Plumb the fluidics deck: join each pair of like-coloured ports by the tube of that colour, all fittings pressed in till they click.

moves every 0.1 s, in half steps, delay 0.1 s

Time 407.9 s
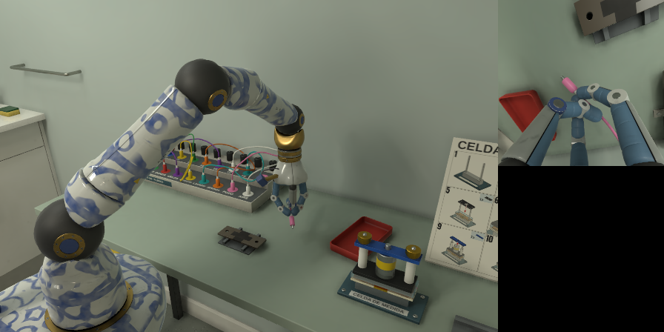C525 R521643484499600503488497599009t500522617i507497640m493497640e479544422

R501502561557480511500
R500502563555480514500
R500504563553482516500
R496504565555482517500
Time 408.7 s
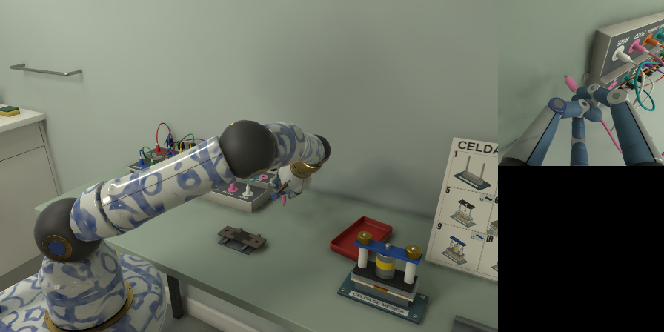C525 R517641513472569566474428564008t500522617i507497640m494498639e498572406

R471486561512496504500m514499492
R475476549t500499501
R482468539502500501500t500499502
R486464532
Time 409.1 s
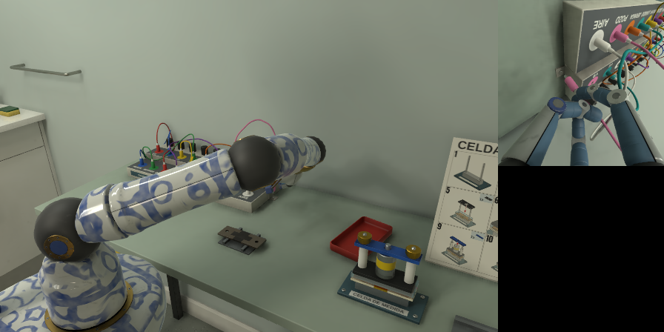C525 R512637525468563570474422557008t500522617i507497640m494497639e498574413

R484464531
R483468535
R482474539
R481480541
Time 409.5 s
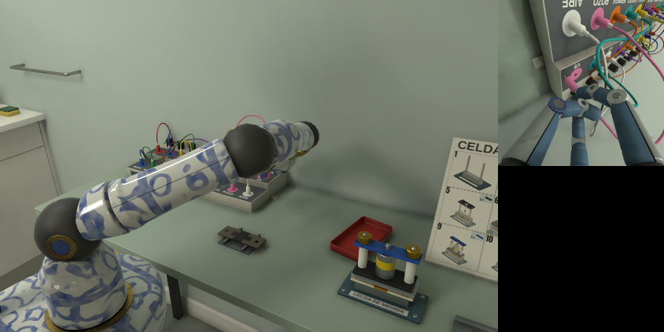C525 R508630533467563570474422557007t500521619i507497640m494497639e495570419

R481486538
R487490530
R493494520
R495498509
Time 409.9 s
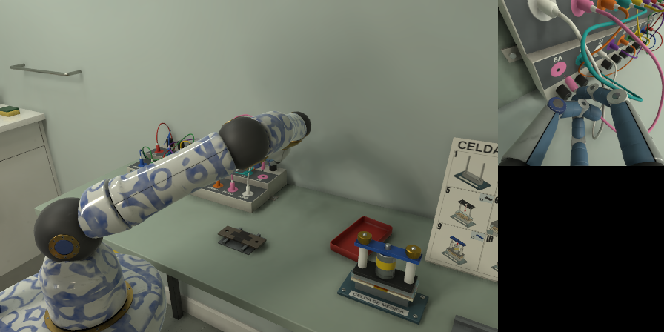C525 R505627540467563570474422558007t500521618i507497640m494497639e493570424

hold
hold
R500498500
hold
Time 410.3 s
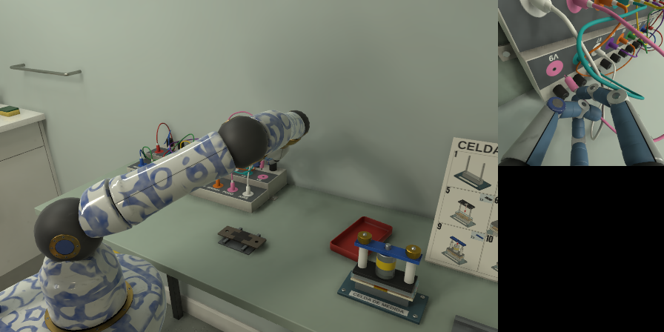C525 R505627541467563571474422557007t500521619i507497640m494497639e493570425

hold
hold
R498504499495502496500
R500508497488502493500
